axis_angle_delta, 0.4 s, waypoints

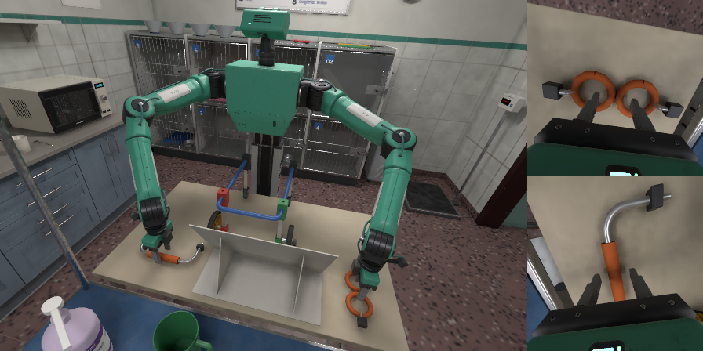R 689 -214 32, 0 -1 -100, -100 0 0, 54. L 643 488 33, 0 0 -100, 100 -2 0, 57. Base. Camera 1205 249 761, -84 -17 -52, -23 97 5

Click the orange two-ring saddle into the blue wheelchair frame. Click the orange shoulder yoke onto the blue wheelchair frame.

right position: 0.0 0.0 -1.8; rotation: 0.25 -0.96 0.13 0.2
left position: 0.0 0.0 -1.8; rotation: -0.10 -0.99 -0.11 0.2
base: 0.0 0.0 0.0
